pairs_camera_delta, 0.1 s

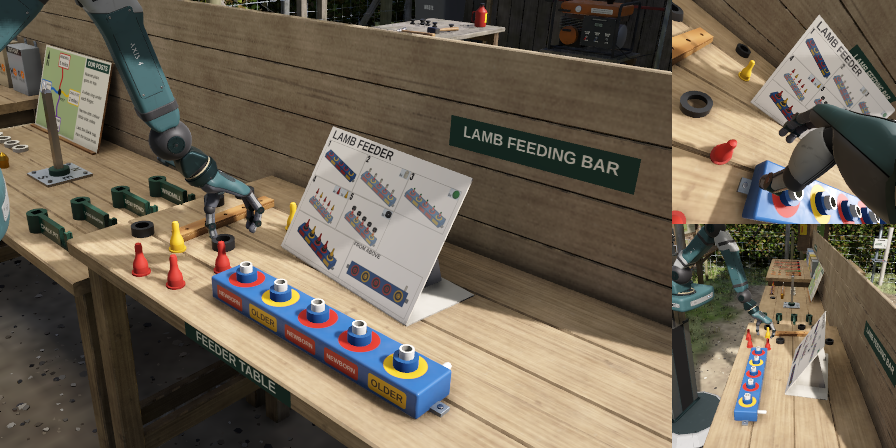R -210 9 1370, -1 91 41, 87 -19 45, 65, tips 15 7 124, 24 87 126, 6 86 126. Base. Camera 698, 1 -91 -41

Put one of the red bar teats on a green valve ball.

position x=-24 y=-5 z=+36 rotation rx=+0.1 ry=-4.3 rz=-1.4 grip=-1 thumb thumb_x=+0 thumb_y=-1 thumb_z=+0 index index_x=+0 index_y=+0 index_z=+0 middle middle_x=+0 middle_y=+0 middle_z=+0 | base forward=+0 left=+0 turn_left=+0.0
